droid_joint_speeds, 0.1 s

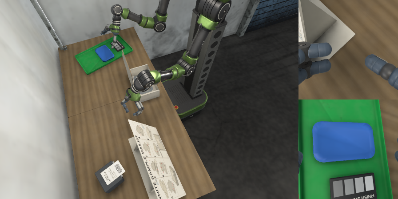R joints 19 6 117 36 -105 60, 574 -317 152, 62 -18 -77, 14 -93 33, 126, tips 0 -72 146, 12 72 147, -12 72 147. L joints 13 17 104 15 -77 100, 668 381 176, 42 51 -75, 61 -77 -18, 40, tips 0 29 130, 12 -28 131, -12 -28 131. Torso joints 668. Base. Camera 742 870 1114, -19 -48 -86, -90 44 -5

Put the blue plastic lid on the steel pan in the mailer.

[0.17, 0.31, -0.46, 0.23, 0.55, 1.50, 0.00, 0.000, 0.000, 0.000, 0.000, 0.000, 0.000, 0.000, 0.000, 0.000, 0.00, 0.00, 0.00, 0.00, 0.00, 0.00, 0.68, 0.000, 0.000, 0.000, 0.000, 0.000, 0.000, 0.000, 0.000, 0.000, 0.000, 0.000, 0.000, 0.00]
